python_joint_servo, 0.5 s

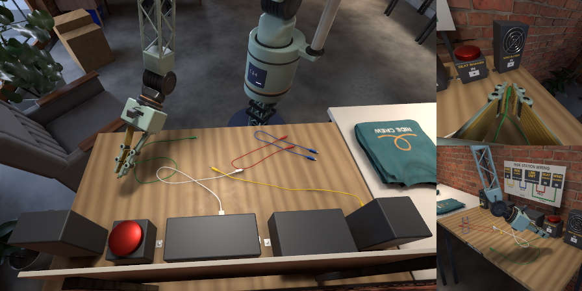R joints 0 50 116 -17 -41 5, 980 71 123, 79 20 -58, 25 -97 0, 10. Torso joints 154. Camera 983 574 770, -40 -42 -82, -71 70 -1
arm.servo_j([-0.006, 0.871, 2.026, -0.299, -0.712, 0.083])
arm.gripper.move(0.010)
torso.move(0.154)

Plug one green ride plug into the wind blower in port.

arm.servo_j([0.096, 0.972, 1.702, -1.026, -0.658, 0.486])
arm.gripper.move(0.000)
